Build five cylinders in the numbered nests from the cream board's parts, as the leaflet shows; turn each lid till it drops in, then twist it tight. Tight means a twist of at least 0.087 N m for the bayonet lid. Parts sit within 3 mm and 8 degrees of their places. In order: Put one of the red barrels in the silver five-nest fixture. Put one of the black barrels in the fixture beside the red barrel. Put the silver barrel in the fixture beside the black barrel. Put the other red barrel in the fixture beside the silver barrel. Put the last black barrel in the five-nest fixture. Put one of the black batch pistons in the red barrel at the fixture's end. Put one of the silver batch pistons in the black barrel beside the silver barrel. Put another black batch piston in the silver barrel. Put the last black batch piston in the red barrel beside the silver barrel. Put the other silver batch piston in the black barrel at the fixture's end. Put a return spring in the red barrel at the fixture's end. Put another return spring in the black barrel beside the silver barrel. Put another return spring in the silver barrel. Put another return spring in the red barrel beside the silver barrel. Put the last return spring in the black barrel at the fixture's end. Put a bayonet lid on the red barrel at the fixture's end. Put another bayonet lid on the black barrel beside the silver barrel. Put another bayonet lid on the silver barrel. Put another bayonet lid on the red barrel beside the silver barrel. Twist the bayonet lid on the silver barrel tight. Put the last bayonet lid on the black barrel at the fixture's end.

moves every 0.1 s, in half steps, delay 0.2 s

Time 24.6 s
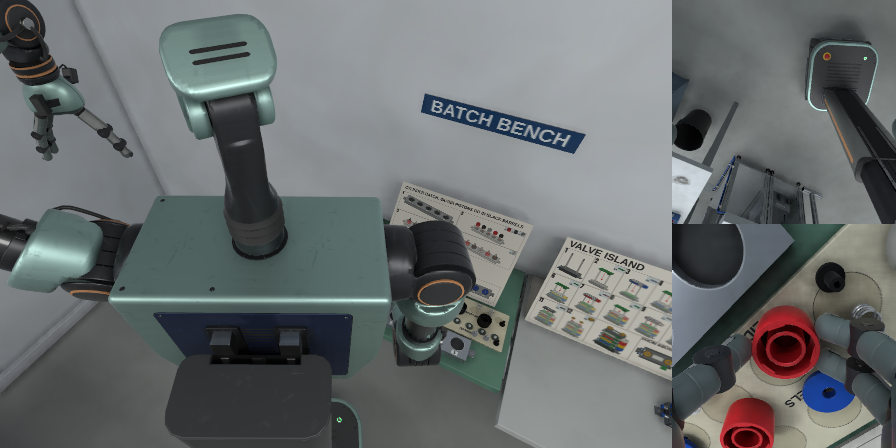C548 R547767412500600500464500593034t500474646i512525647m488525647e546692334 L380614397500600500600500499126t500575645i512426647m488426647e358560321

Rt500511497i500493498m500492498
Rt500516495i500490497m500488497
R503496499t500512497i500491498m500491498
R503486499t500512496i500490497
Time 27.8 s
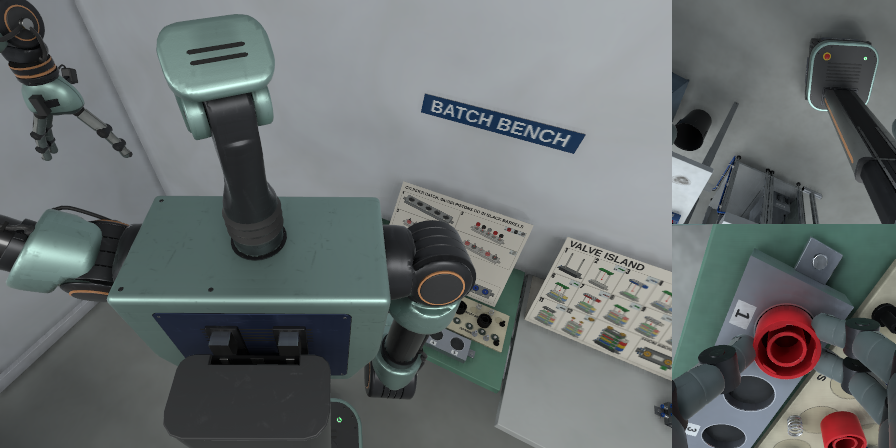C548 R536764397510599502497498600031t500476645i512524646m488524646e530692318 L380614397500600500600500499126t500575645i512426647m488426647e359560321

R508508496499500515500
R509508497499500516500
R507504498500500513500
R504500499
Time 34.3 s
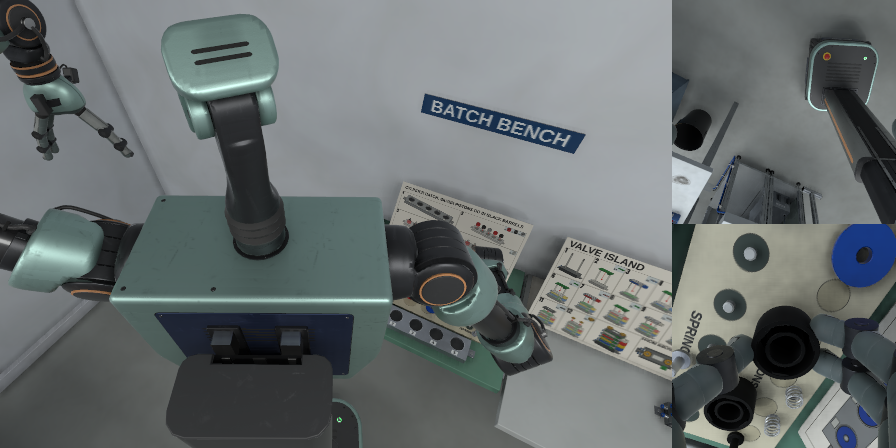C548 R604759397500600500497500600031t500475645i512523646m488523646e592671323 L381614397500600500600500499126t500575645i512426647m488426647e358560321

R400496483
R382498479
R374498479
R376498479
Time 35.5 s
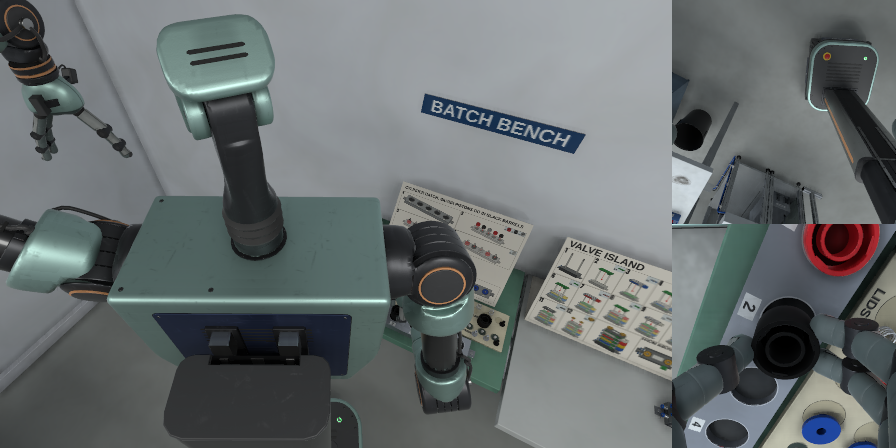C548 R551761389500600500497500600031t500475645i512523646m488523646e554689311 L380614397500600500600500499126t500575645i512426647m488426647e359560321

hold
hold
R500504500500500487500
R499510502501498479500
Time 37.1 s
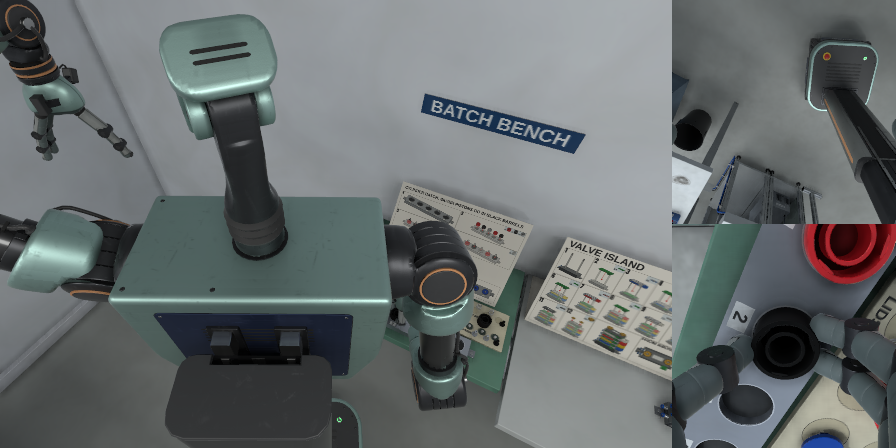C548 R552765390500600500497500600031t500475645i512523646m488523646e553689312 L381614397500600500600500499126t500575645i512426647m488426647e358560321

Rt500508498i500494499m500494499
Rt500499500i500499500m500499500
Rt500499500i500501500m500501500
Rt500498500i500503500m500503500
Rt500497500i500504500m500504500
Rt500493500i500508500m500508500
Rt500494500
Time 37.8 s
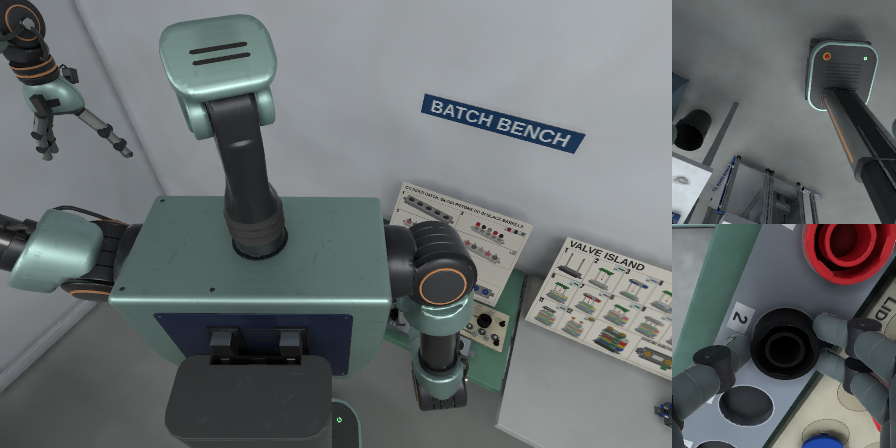C548 R552765390500600500497500600037t500472645i512526647m488526646e553689312 L380614397500600500600500499126t500575645i512426647m488426647e358560321

hold
hold
hold
R503492499
R503482499
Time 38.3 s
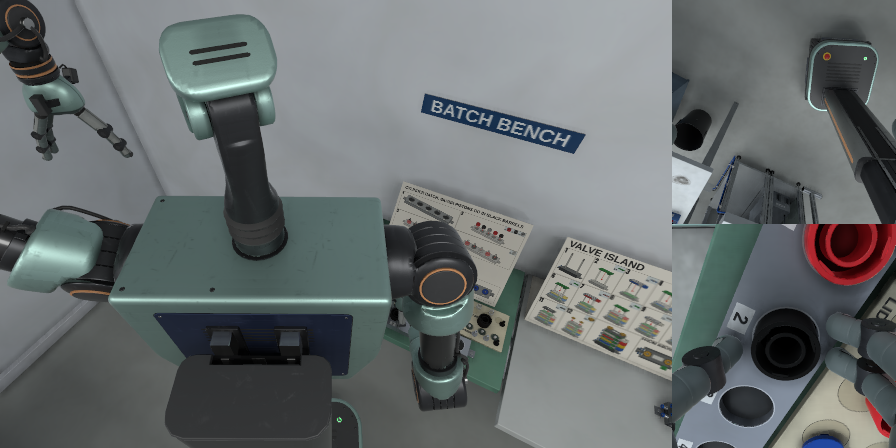C548 R552765390500600500497500600050t500466645i512533647m488533646e553689312 L380614397500600500600500499126t500575645i512426647m488426647e359560321

R500472500
R497464501
R488470517
R471486543
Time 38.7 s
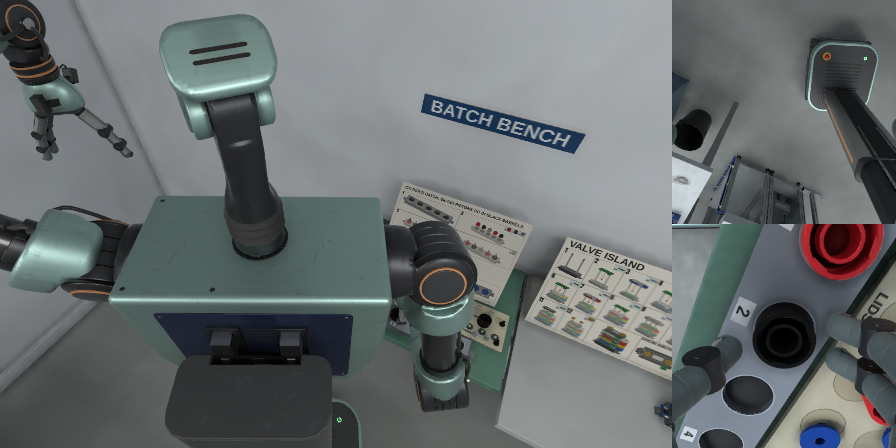C548 R551761390500600500497500600050t500466645i512533647m488533646e554689312 L381614397500600500600500499126t500575645i512426647m488426647e359560321

R452496568
R438498589
R430498601
R430498601
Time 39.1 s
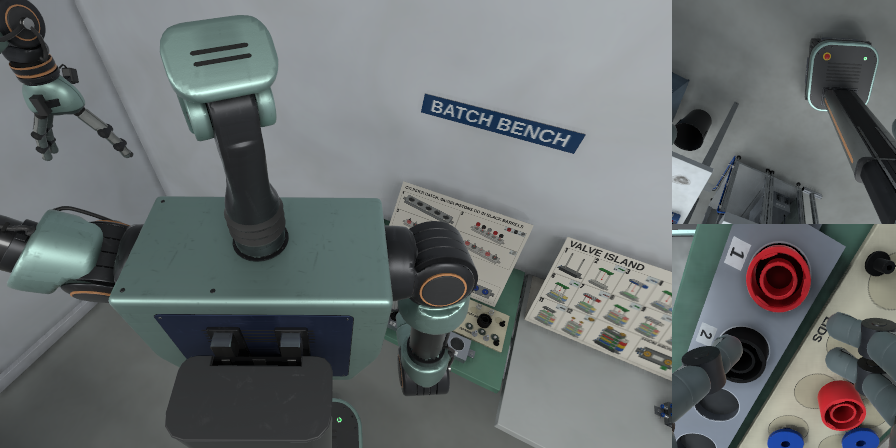C548 R542759404500600500497500600050t500466645i512533647m488533646e542692325 L381614397500600500600500499126t500575645i512426647m488426647e359560321

R439498587
R454500567
R472504539
R488508517
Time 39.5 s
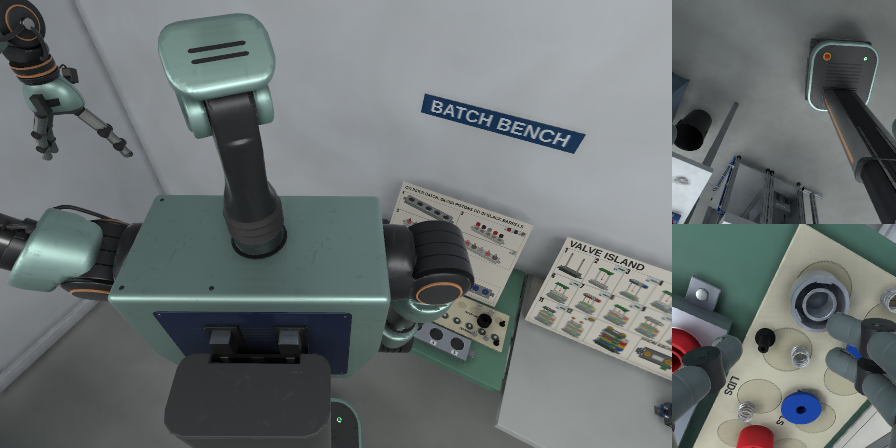C548 R529759423500600499497501600050t500466645i512533647m488533646e530691344 L380614397500600500600500500126t500575645i512426647m488426647e358560321

R499508502
R503504497
hold
hold
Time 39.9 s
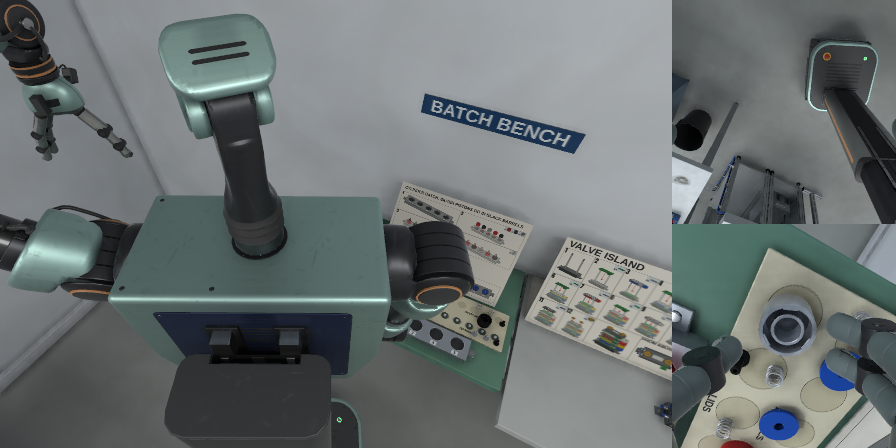C548 R527760425500600500497500600050t500466645i512533647m488533646e529690346 L380614397500600500600500499126t500575645i512426647m488426647e358560320

R500504500
R499510502
R500520500
R501528498
R501522498
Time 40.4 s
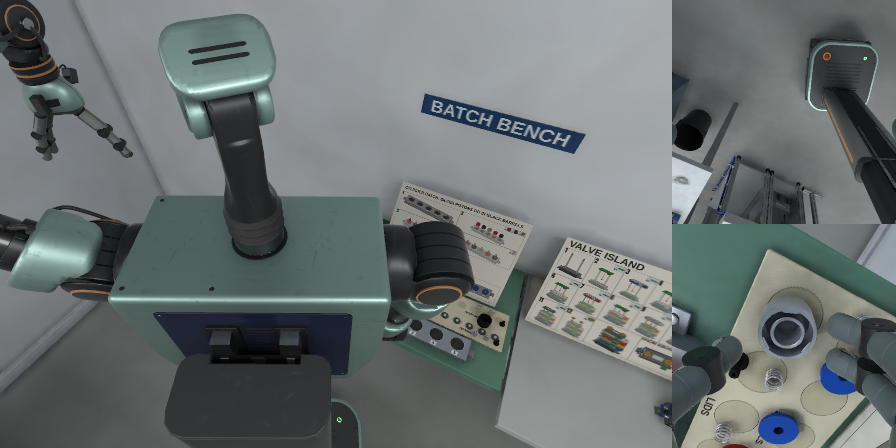C548 R527762425500600500497500600050t500466645i512533647m488533646e529690347 L380614397500600500600500499126t500575645i512426647m488426647e358560321

R503514499
R503506499
hold
hold
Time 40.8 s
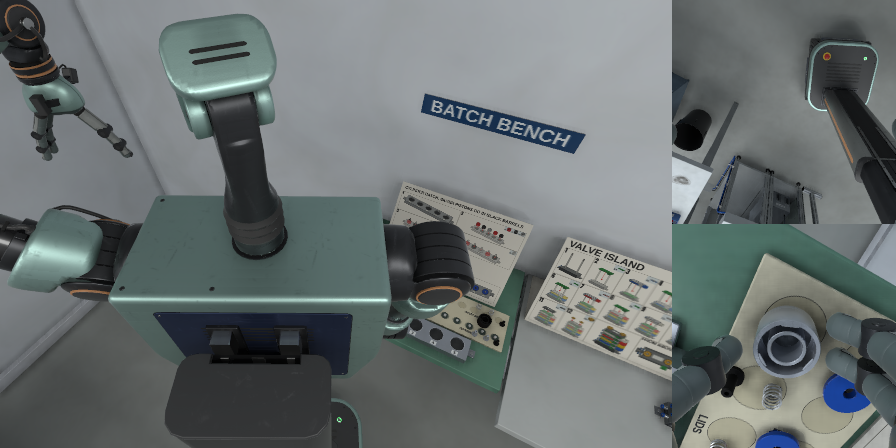C548 R527767425500600500497500600050t500466645i512533647m488533646e530690348 L380614397500600500600500500126t500575645i512426647m488426647e358560321

Rt500504500i500496500m500496500
R501498498i500495500m500495500
Rt500505500i500495500m500495500
Rt500505500i500495500m500495500
Rt500504500i500495500m500495500
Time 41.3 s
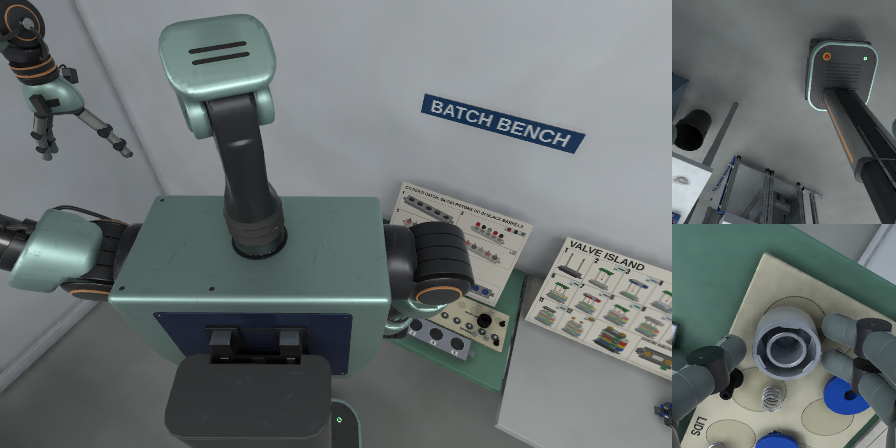C548 R527767425500600500497500600044t500469645i512529647m488530647e530690348 L380614397500600500600500499126t500575645i512426647m488426647e358560321

Rt500504500i500495500m500495500
Rt500501500i500495500m500495500
Rt500502499i500498499m500498499
Rt500509497i500494498m500494498
Rt500517495i500490497m500490497
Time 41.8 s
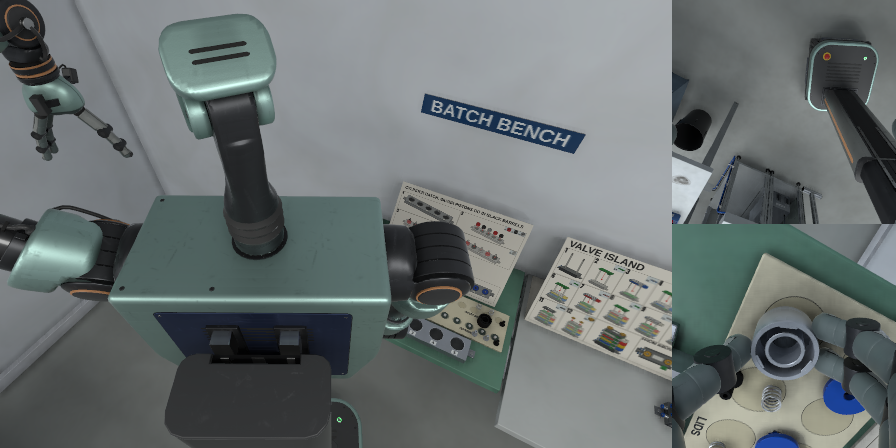C548 R527767425500600500497500600035t500472645i512524647m488525647e530690348 L380614397500600500600500499126t500575645i512426647m488426647e358560321

R501496498t500518494i500488496m500488496
R501486498i500487496m500487496
R503474499t500516495m500486496
R503458497
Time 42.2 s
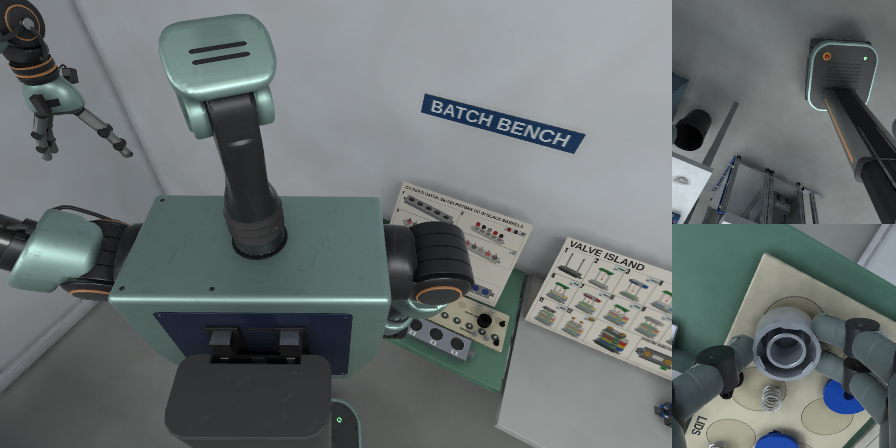C548 R527766425500600500497500600032t500475645i512523646m488524646e530690348 L380614397500600500600500499126t500575645i512426647m488426647e358560321

R508446490
R525460470
R546482450
R567496426
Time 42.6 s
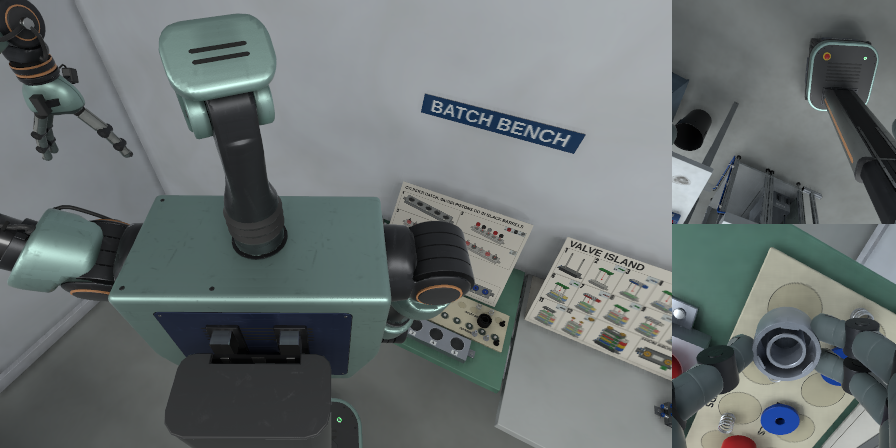C548 R528757424500600500497500600032t500475645i512523646m488524646e529690346 L380614397500600500600500499126t500575645i512426647m488426647e358560321

R584498408
R590500402500500500500
R590500402
R591500400
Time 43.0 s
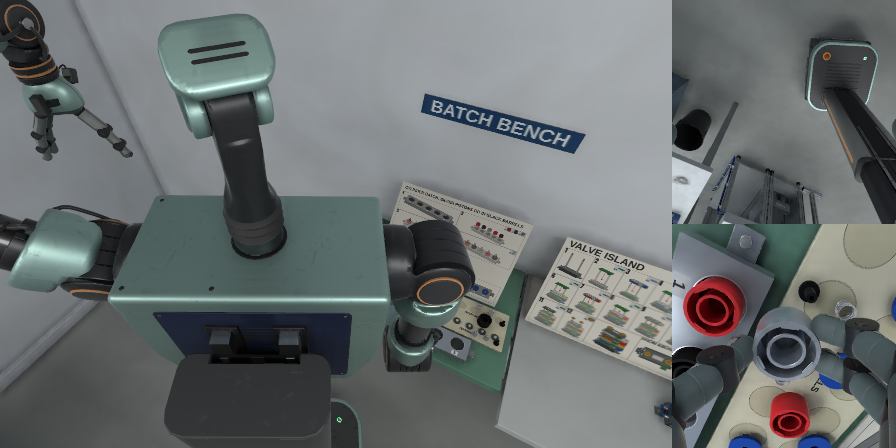C548 R545756405500600500497500600032t500475645i512523646m488524646e545692326 L380614397500600500600500499126t500575645i512426647m488426647e358560321

R587502405
R570508422
R553516442
R530522468
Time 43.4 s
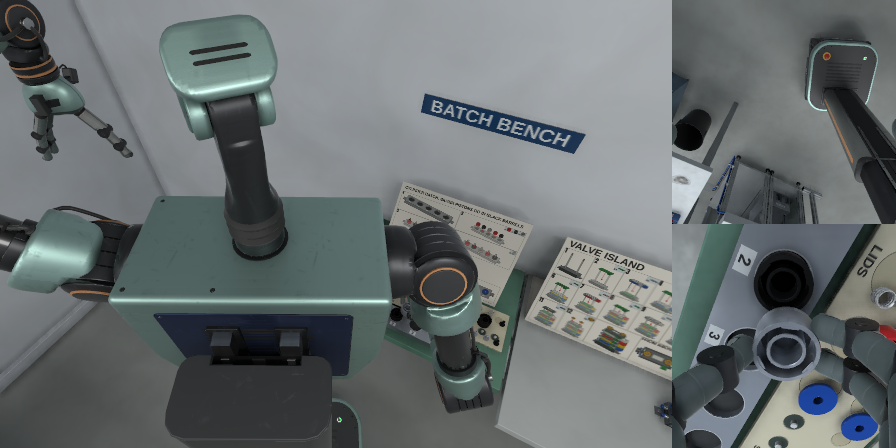C548 R561757388500600500497500600032t500475645i512523646m488524646e564686311 L381614397500600500600500499126t500575645i512426647m488426647e358560321

R511520487
R501510496
hold
R501500498
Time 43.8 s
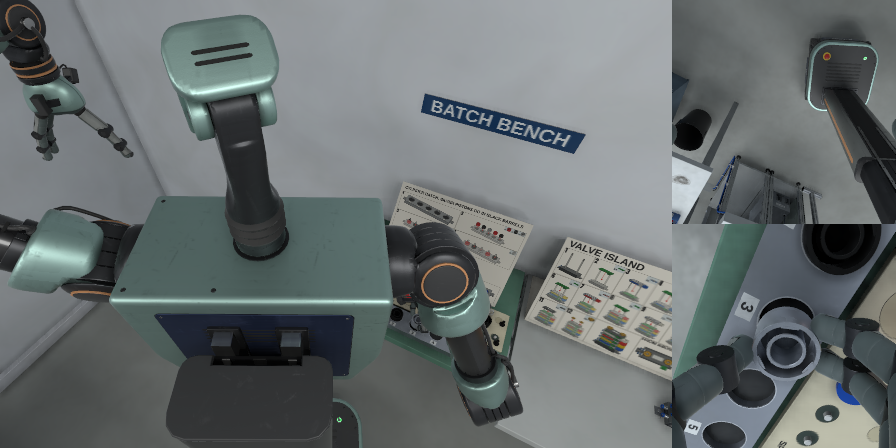C548 R566761382500600500497500600032t500475645i512523646m488524646e572681305 L381614397500600500600500500126t500575645i512426647m488426647e358560321

hold
R501500498501500498500
R498506499502500488500
R496512499503500480500
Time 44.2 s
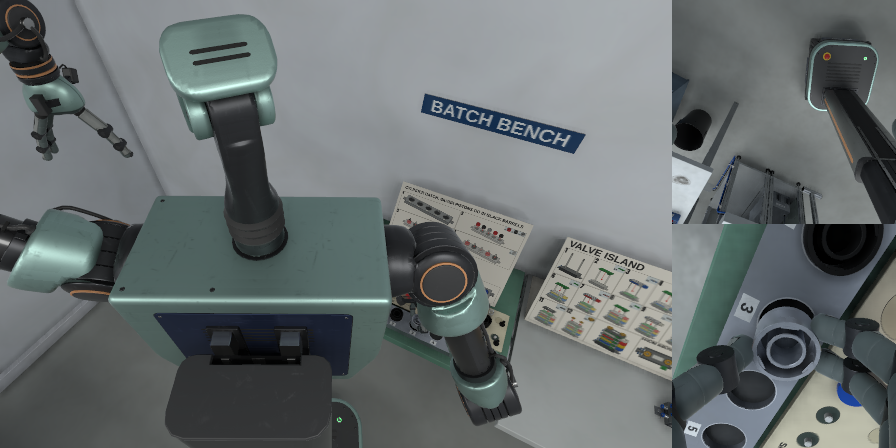C548 R566761382500600500497500600032t500475645i512523646m488524646e572681305 L381614397500600500600500499126t500575645i512426647m488426647e358560321

R496512499503500484500
R498508499
R496504499
R494502498
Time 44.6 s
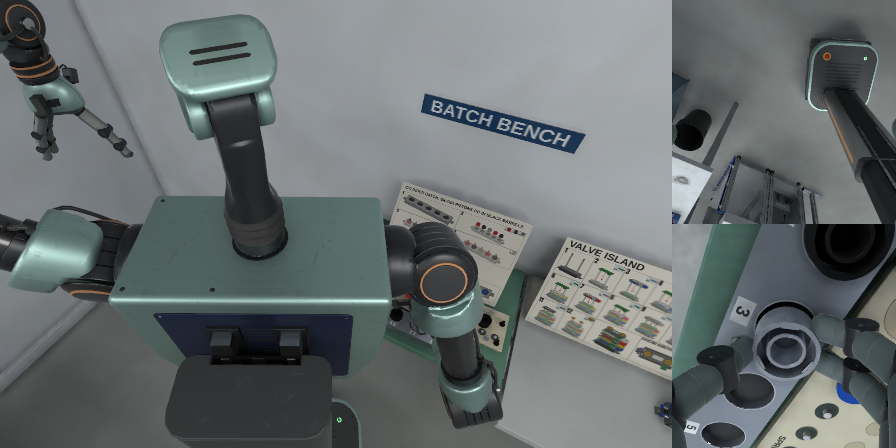C548 R566764382510599502497499600032t500475645i512523646m488524646e564684304 L380614397500600500600500499126t500575645i512426647m488426647e359560321

R498502499499500504500
R503504499499500508500
R507508498500500513500
R507508498501500515500
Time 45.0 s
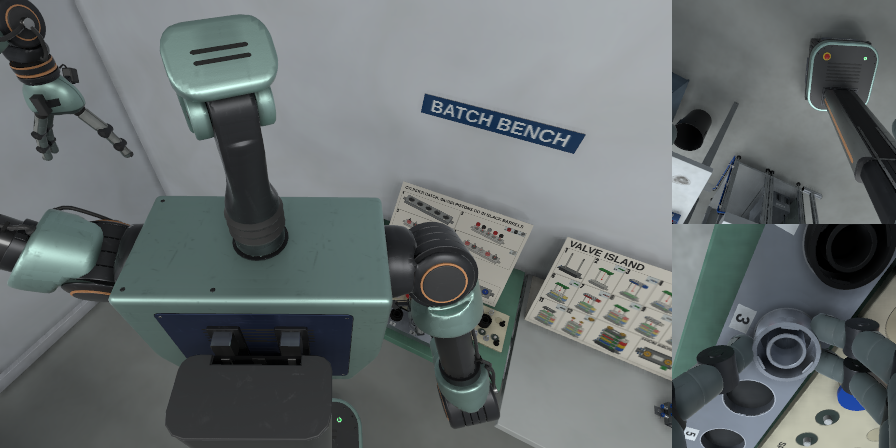C548 R565764382508600501497499600032t500475645i512523646m488524646e564684305 L381614397500600500600500499126t500575645i512426647m488426647e358560321

R506504500501500511500
hold
R503500499499500502500
R501500498
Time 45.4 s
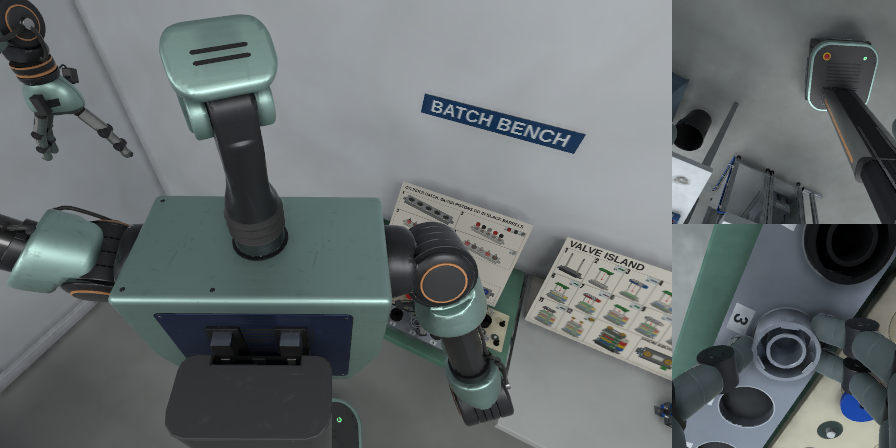C548 R566766382500600501497499600032t500475645i512523646m488524646e569682306 L381614397500600500600500499126t500575645i512426647m488426647e358560321

hold
Rt500512496i500491497m500490497
Rt500504499i500497499m500496499
Rt500499500i500501500m500501500
Rt500498500i500502500m500502500
Rt500497500i500503500m500503500
Rt500496500i500504500m500504500
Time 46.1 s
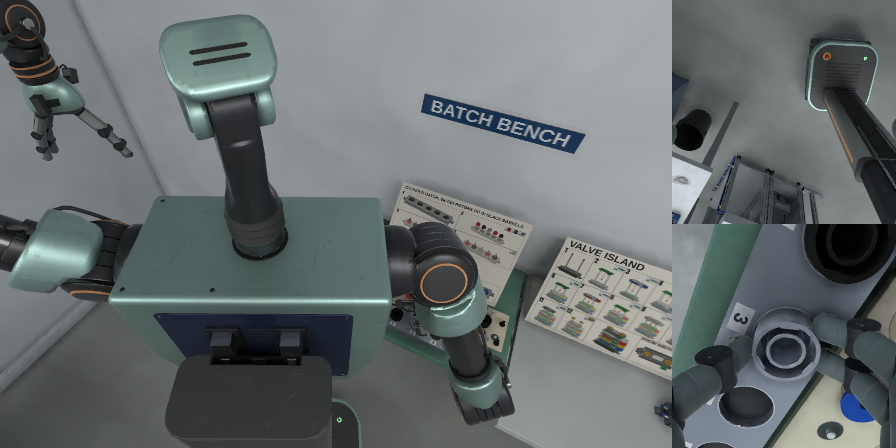C548 R566766382500600501497499600036t500473645i512525646m488526646e570682306 L381614397500600500600500499126t500575645i512426647m488426647e358560321

Rt500494500i500507500m500506500
hold
Rt500496500
hold
hold
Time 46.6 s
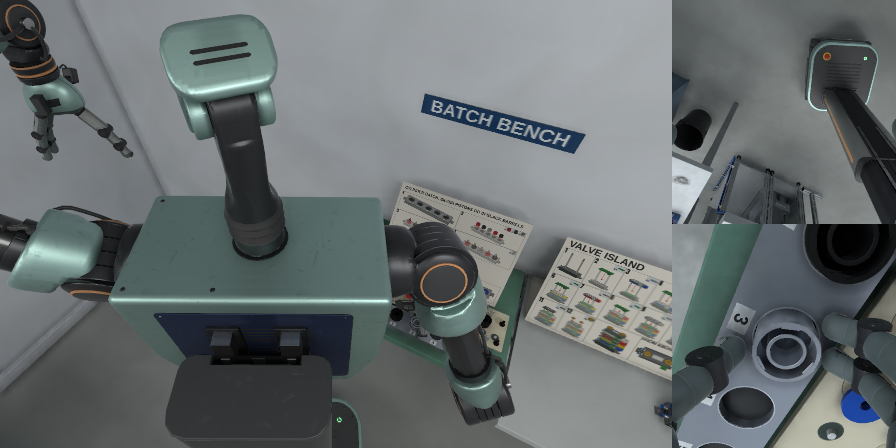C548 R566766382500600501497499600049t500467645i512532646m488532646e570682306 L381614397500600500600500499126t500575645i512426647m488426647e359560321

R501488498
R501476498
R502466501
R501464509500498500500
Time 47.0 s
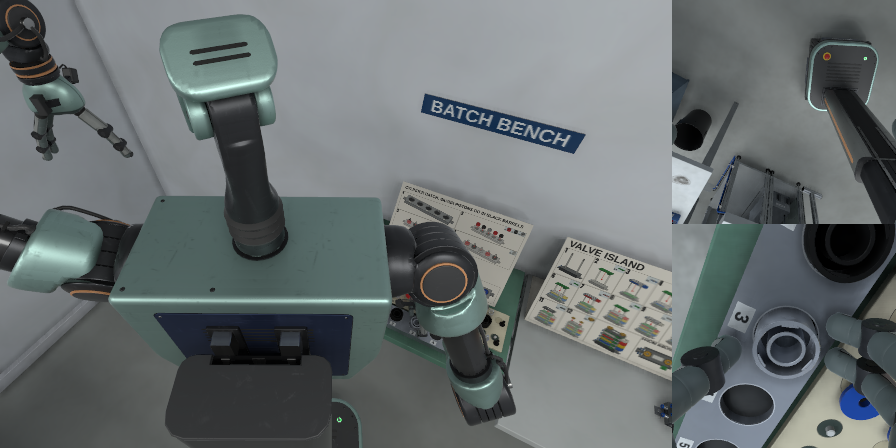C548 R566763382500600501497499600050t500466645i512533646m488533646e571682305 L381614397500600500600500499126t500575645i512426647m488426647e359560321

R501476534500490500500
R504490565500482500500
R504498594498476499500
R503500611498472499500
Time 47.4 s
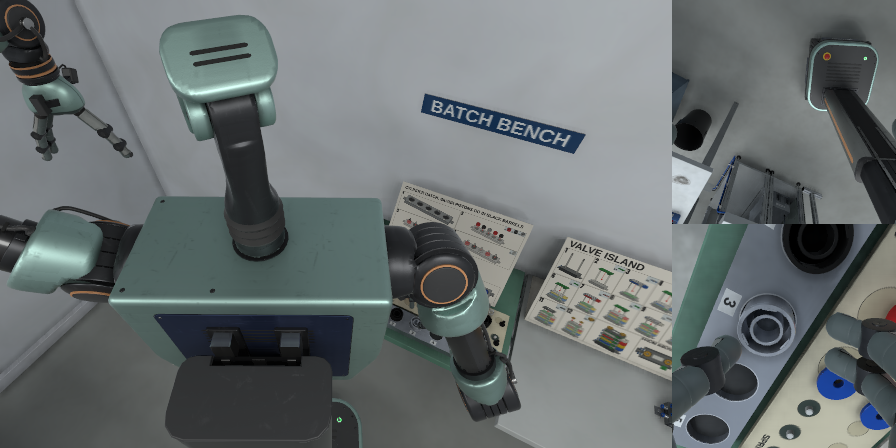C548 R567758389500600501490499600050t500466645i512533646m488533646e571683311 L381614396500600500600500500126t500575645i512426647m488426647e358560321

R502500594498476499500
R503502566500482500500
R504506533501490498500
R502508507
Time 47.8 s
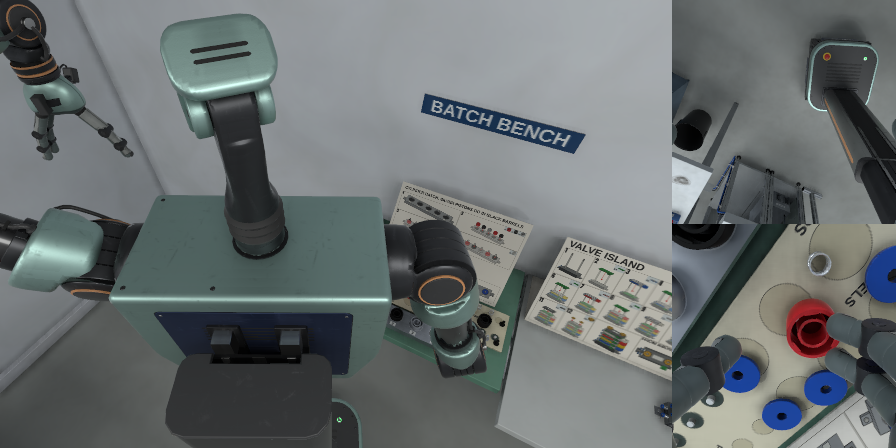C548 R567759408500600499474500597050t500466645i512533646m488533646e566688327 L381614397500600500600500499126t500575645i512426647m488426647e359560321

R501506498
hold
hold
hold
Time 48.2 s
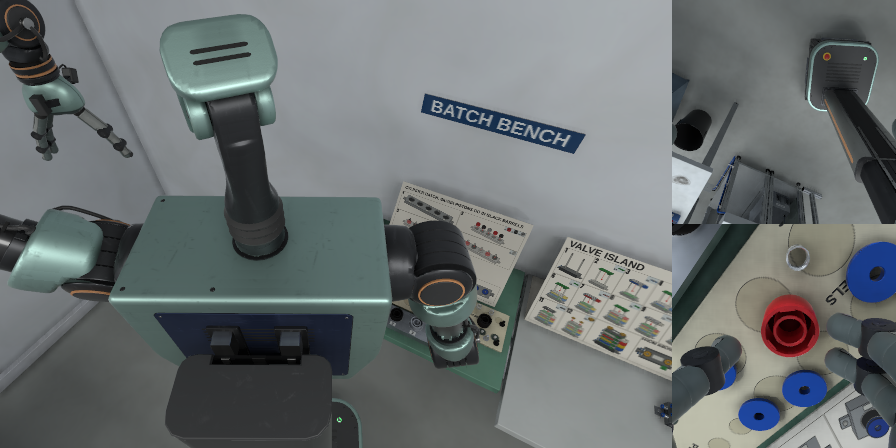C548 R567760410501600500472500596050t500466645i512533646m488533646e564688332 L381614397500600500600500499126t500575645i512426647m488426647e358560321

hold
R500502500
R500508500502498501500
R500520500
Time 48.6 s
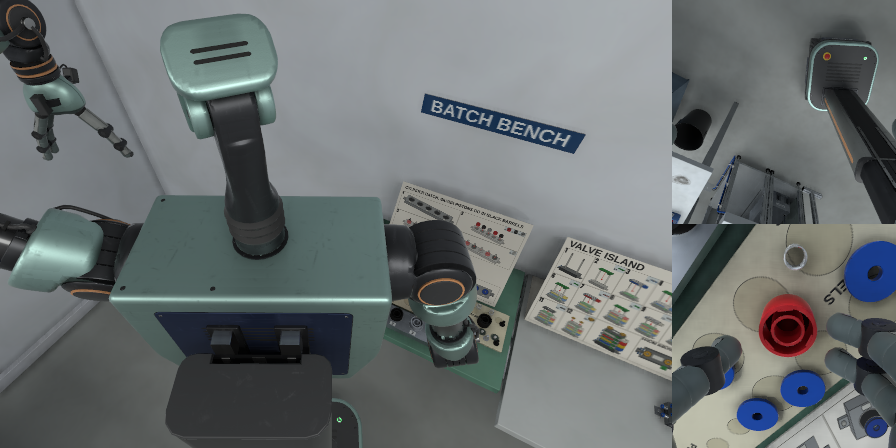C548 R567761411501600500472500596050t500466645i512533646m488533646e564688332 L381614397500600500600500500126t500575645i512426647m488426647e358560321

R501528498499500502500
R500524500
R500514500
hold
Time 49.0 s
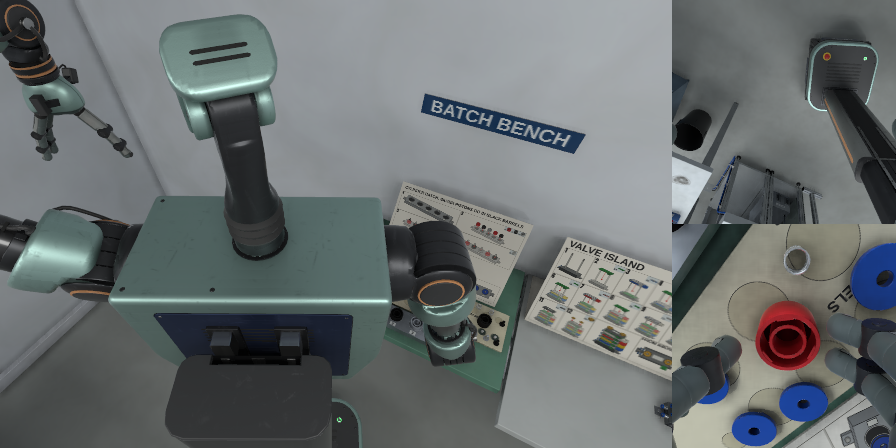C548 R567766411500600500471500596050t500466645i512533646m488533646e562689334 L381614397500600500600500499126t500575645i512426647m488426647e358560321

hold
hold
Rt500504500i500496500m500495500
hold
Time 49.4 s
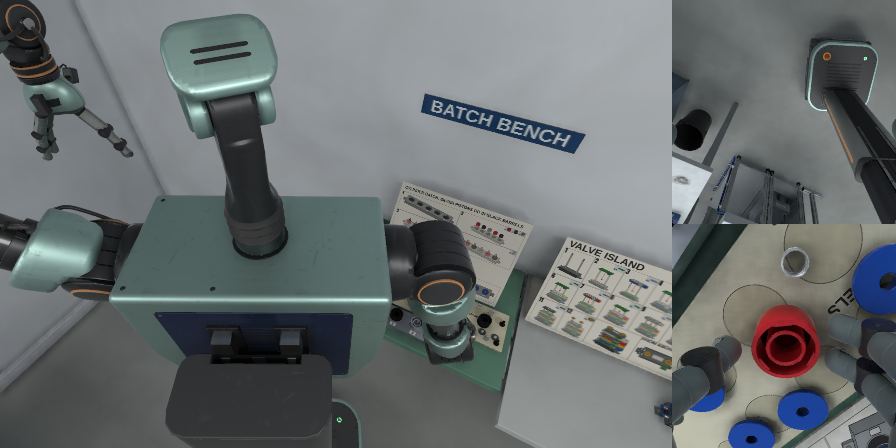C548 R567767411500600500471500596050t500466645i512533646m488533646e562689334 L381614397500600500600500500126t500575645i512426647m488426647e358560321

Rt500504500i500496500
Rt500504500i500496500m500495500
Rt500504500i500496500m500495500
Rt500504500i500496500
Rt500504500i500496500m500495500
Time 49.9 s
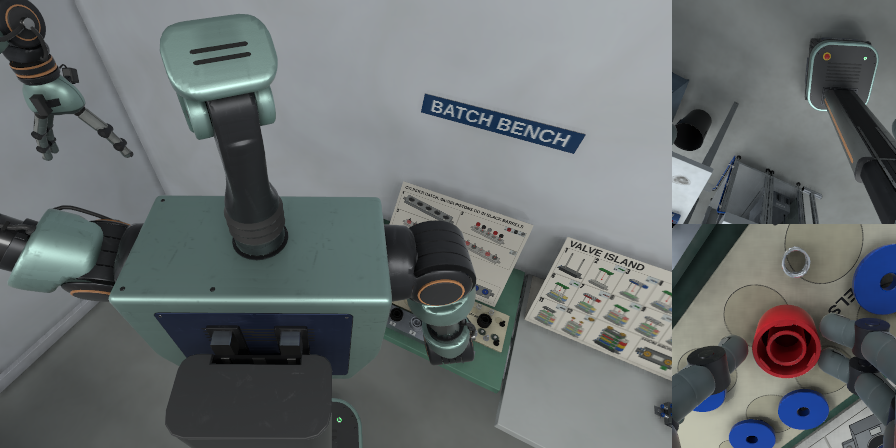C548 R567767411500600500471500596039t500471645i512528646m488526646e562689334 L381614397500600500600500499126t500575645i512426647m488426647e358560321

Rt500499500i500496500m500501500
Rt500501500i500500501m500499500
Rt500507498i500496499m500495498
Rt500514496i500491497m500489497
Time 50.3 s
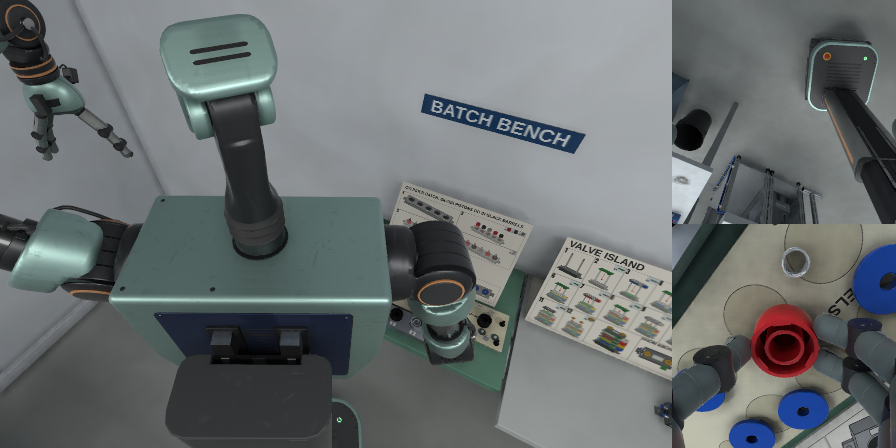C548 R567767411500600500471500596036t500472645i512524647m488525647e562689334 L381614397500600500600500500126t500575645i512426647m488426647e358560321

Rm500491497
R501494498m500491498
R499484497m500491498
R501468498
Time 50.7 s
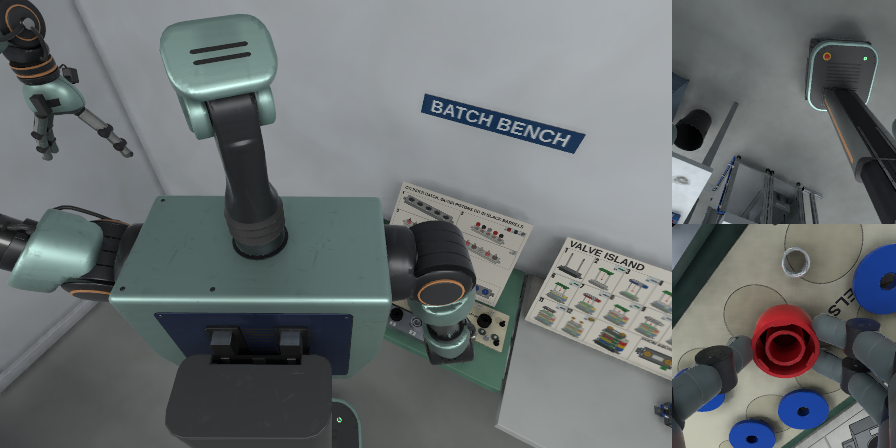C548 R567767411500600500471500596033t500474645i512524646m488523646e562689334 L381614397500600500600500499126t500575645i512426647m488426647e358560321

R501450496
R506452483500504500500
R515470461500508500500
R525488432500514500500t500513496i500490497m500490497
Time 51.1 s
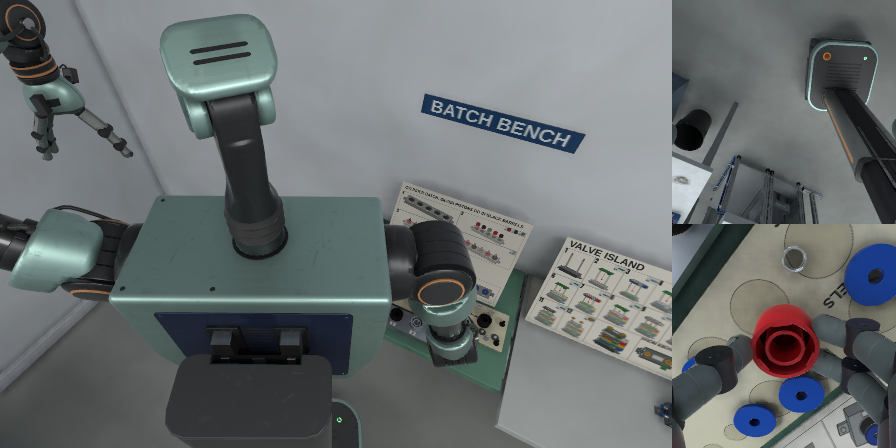C548 R567759411500600500472500596032t500474645i512524646m488523646e565688331 L381614397500600500600500499126t500575645i512426647m488426647e358560321

R536496407500518500500t500511497i500492498m500491498
R542498388500522500500t500512497i500491498m500490498
R543500384500522500500t500511497m500491498
R538506399500520500500
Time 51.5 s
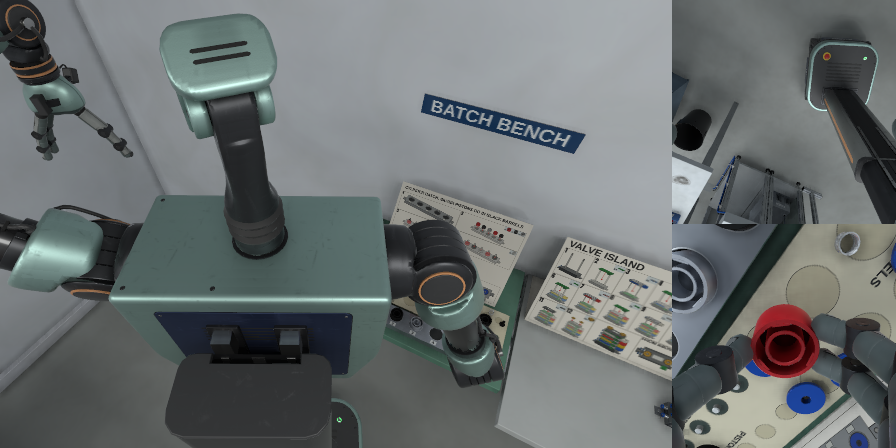C548 R573756395500600500482500598032t500474645i512524646m488523646e578680314 L381614397500600500600500499126t500575645i512426647m488426647e358560321

R528514423499516502500
R518520453499510502500
R508520477
R502514494
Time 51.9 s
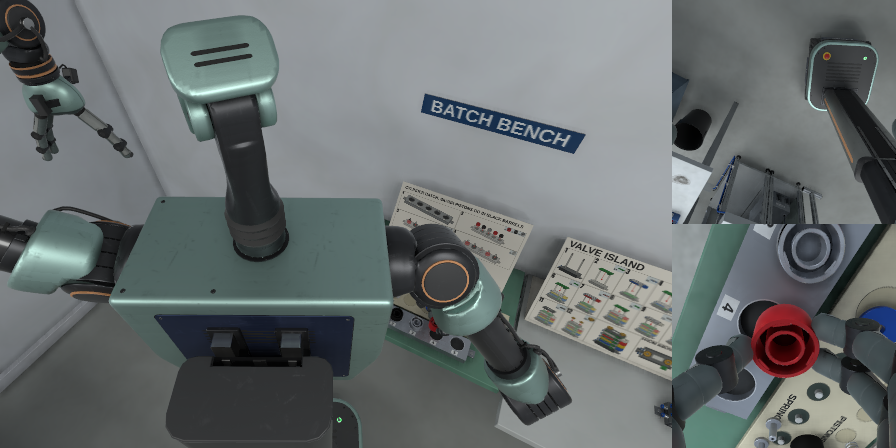C548 R580758375500600500496500600032t500474645i512524646m488523647e589668303 L381614396500600500600500499126t500575645i512426647m488426647e358560321

hold
hold
hold
R501504498502502488500
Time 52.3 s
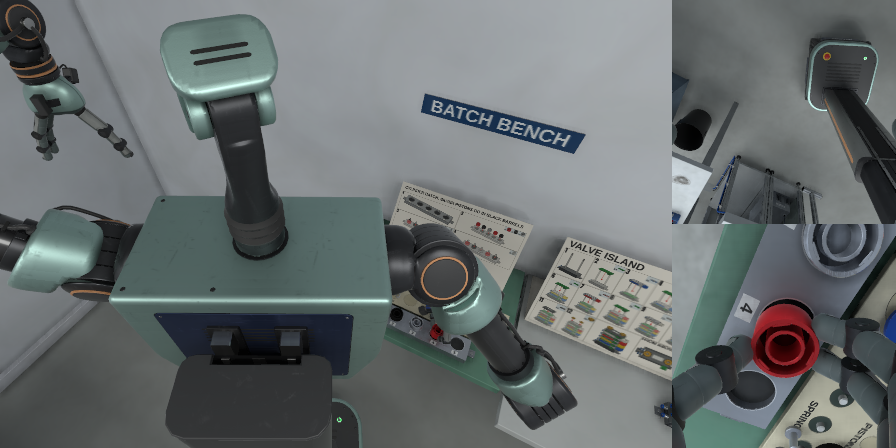C548 R581761374500600500497500600032t500474645i512524646m488523647e588669302 L381614397500600500600500499126t500575645i512426647m488426647e358560321

R498510499503502478500
R497510501502500482500t500512496m500490497
R497506501t500511497m500491498
R496504499
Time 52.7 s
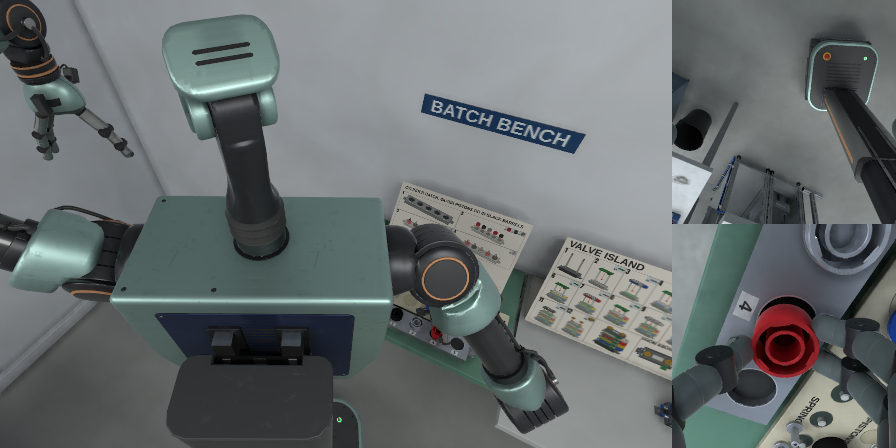C548 R581763374509600501497499600032t500474645i512524646m488523647e582673301 L381614397500600500600500499126t500575645i512426647m488426647e359560321

R494504498
R496504499501500504500
R503504499501500509500
R507506498500500513500
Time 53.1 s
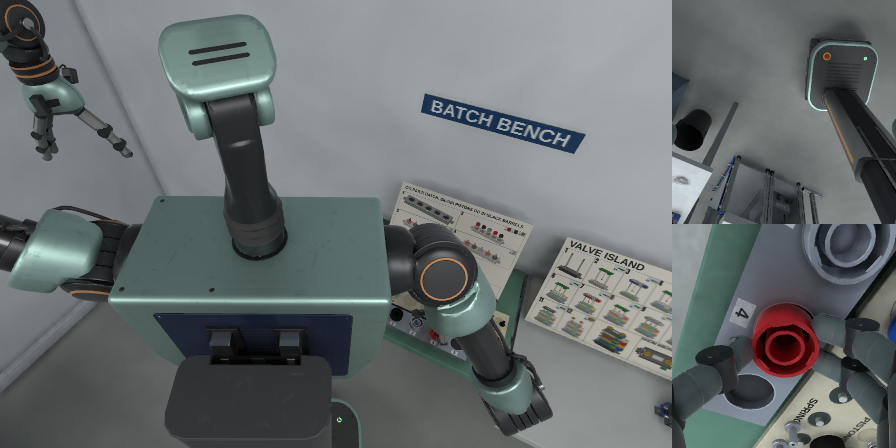C548 R580764374511599501497499600032t500474645i512524646m488523647e580674301 L381614397500600500600500499126t500575645i512426647m488426647e358560321

R507508498499500516500
R504504499500500513500
hold
Rm500491497
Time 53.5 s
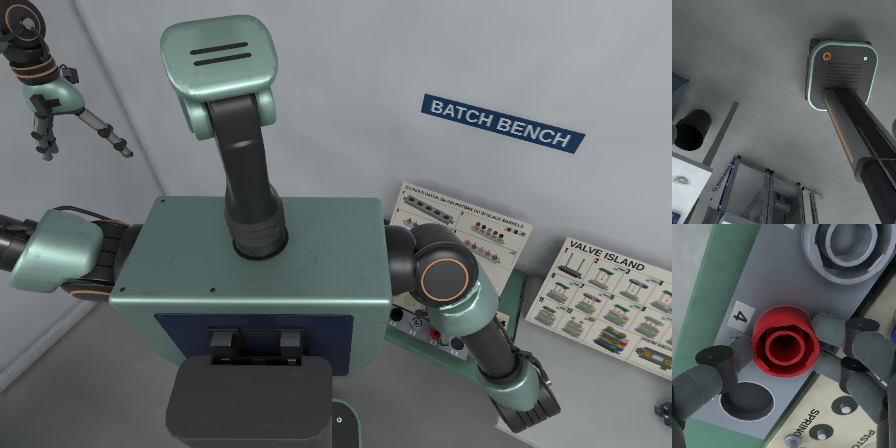C548 R581765374501600501497499600032t500474645i512524646m488523647e585672302 L381614397500600500600500499126t500575645i512426647m488426647e358560321

hold
Rt500509498i500493498m500493498
Rt500503499i500498499m500498499
Rt500499500i500501500m500501500
Rt500498500i500502500m500502500
Rt500497500i500503500m500503500
Rt500496500i500504500m500504500
Rt500494500i500507500m500508500
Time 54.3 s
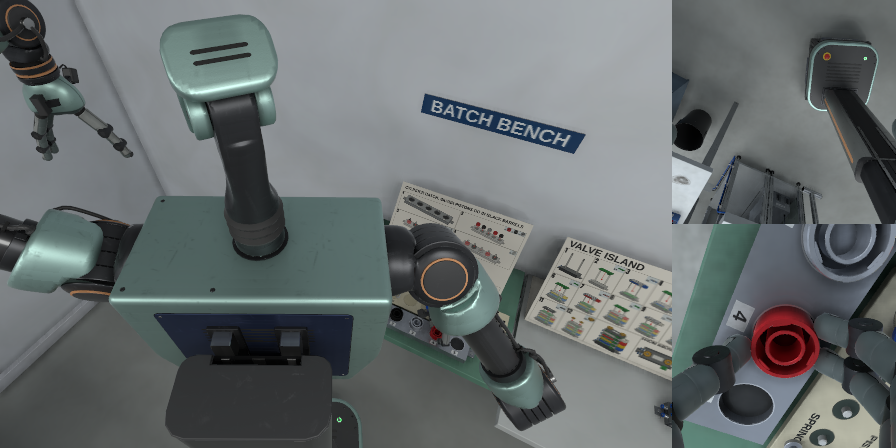C548 R581765374500600501497499600037t500472645i512526646m488526647e585672302 L381614397500600500600500499126t500575645i512426647m488426647e358560321

hold
Rm500504500
hold
R501496498
